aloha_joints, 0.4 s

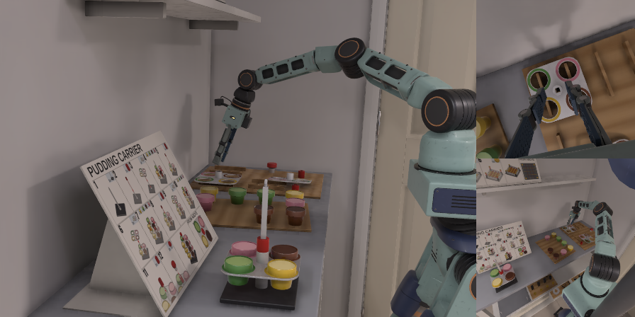R joints 53 68 42 52 -36 52 -14, 667 -404 100, 34 -5 -94, -13 -99 0, 42. Torso joints 407. Base. Camera 368 1407 474, 13 -97 -20, -99 -14 3
[0.918, 1.180, 0.730, 0.906, -0.620, 0.913, -0.243, 0.31, 0.407, 0.000, 0.000, 0.000]

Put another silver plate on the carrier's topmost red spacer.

[0.909, 1.197, 0.724, 0.888, -0.620, 0.913, -0.239, 0.31, 0.407, 0.000, 0.000, 0.000]
